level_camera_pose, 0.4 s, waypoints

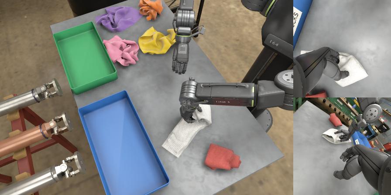R 133 757 564, 0 100 0, -12 0 -99, 40, tips 13 13 104, 17 66 105, 4 66 106, -10 66 102, -23 68 92. L 183 819 373, 71 70 7, 70 -71 7, 25, tips 12 -20 104, 18 -59 105, 3 -58 105, -11 -55 102, -24 -57 92. Base. Camera 1679, -3 88 48, 100 3 0
R533689391500600500488500401040t500500500i500500500m500500500r500500500l500500500 L546705343571570507570429507025t500500500i500500500m500500500r500500500l500500500 B500500500

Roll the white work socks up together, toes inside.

L542700343542591504590458510027t500501500m500499501r501496500l501497499
